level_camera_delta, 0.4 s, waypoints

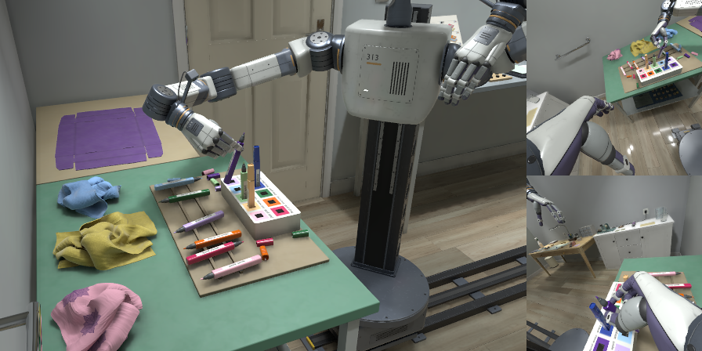R -68 474 1110, 72 62 32, 42 -1 -91, 5, tips 15 32 125, 16 59 126, 7 44 67, -10 41 60, -21 40 54. L 434 294 1011, 0 98 21, 79 -12 59, 96, tips 15 12 123, 21 -106 124, 4 -106 125, -13 -107 122, -28 -104 102. Base. Camera 1456, 0 45 89, 100 0 0

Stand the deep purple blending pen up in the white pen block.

R513498541516501468495t500505499i501495498m500500500r500500500l501500500 L500500500 B500500500
